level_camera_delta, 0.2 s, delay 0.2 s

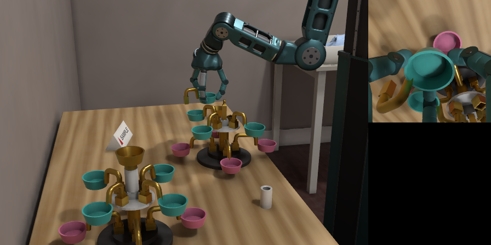R 66 444 1481, 0 100 0, 68 0 -73, 48, tips 0 -32 152, 29 16 152, -28 16 152. Base. Camera 598, -1 34 94, 100 2 0

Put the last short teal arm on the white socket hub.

R498500500500500500485t500512495i484488493m516491494 B438497551
